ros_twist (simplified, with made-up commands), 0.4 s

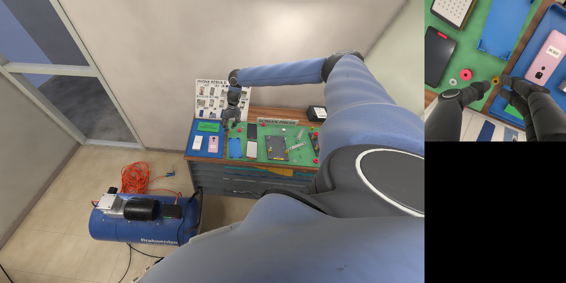R 727 -503 76, 0 0 -100, 17 98 0, 17, tips 0 -21 177, 15 19 178, -15 19 178. Base. Head -28 52. Camera 123 -45 879, 54 -28 -79, -47 -88 0

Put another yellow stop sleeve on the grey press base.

twist: {linear: {x: 0.004, y: -0.002, z: -0.019}, angular: {x: -0.01, y: -0.01, z: 0.00}}
gripper: {position: 0.018}
thumb: {thumb_x: 0.000, thumb_y: 0.000, thumb_z: 0.000}
index: {index_x: 0.000, index_y: 0.000, index_z: 0.000}
middle: {middle_x: 0.000, middle_y: 0.000, middle_z: 0.000}
cmd_vel: {linear: {x: 0.000, y: 0.000}, angular: {z: 0.000}}
head: {pan: 0.00, tilt: 0.00}
